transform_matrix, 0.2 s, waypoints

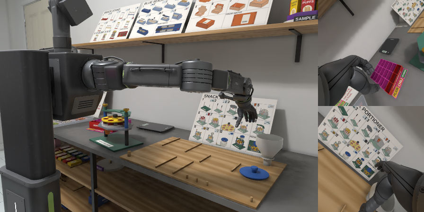R 503 -584 175, -1 1 -100, 99 -15 -1, 81, tips 13 -28 93, 18 106 93, 3 107 94, -11 108 91, -25 102 73. L 503 364 332, 0 0 -100, -92 39 0, 32, tips 12 -17 105, 20 -62 106, 5 -61 105, -8 -34 55, -18 -33 50. Base. Camera -536 -783 420, 85 51 -16, 52 -86 1
right matrix: 0.149 0.989 -0.006 0.503 0.989 -0.149 0.013 -0.584 0.012 -0.007 -1.000 0.175; gripper: 0.081; thumb: 0.013 -0.028 0.093; index: 0.018 0.106 0.093; middle: 0.003 0.107 0.094; ring: -0.011 0.108 0.091; little: -0.025 0.102 0.073
left matrix: -0.391 -0.920 -0.003 0.503 -0.920 0.391 0.002 0.364 -0.001 0.003 -1.000 0.332; gripper: 0.032; thumb: 0.012 -0.017 0.105; index: 0.020 -0.062 0.106; middle: 0.005 -0.061 0.105; ring: -0.008 -0.034 0.055; little: -0.018 -0.033 0.050
base: 0.000 0.000 0.000

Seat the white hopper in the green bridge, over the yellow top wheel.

right matrix: 0.339 0.941 -0.005 0.514 0.941 -0.339 -0.006 -0.639 -0.008 -0.003 -1.000 0.170; thumb: 0.013 -0.028 0.092; little: -0.025 0.103 0.072
left thumb: 0.012 -0.016 0.105; little: -0.018 -0.033 0.049
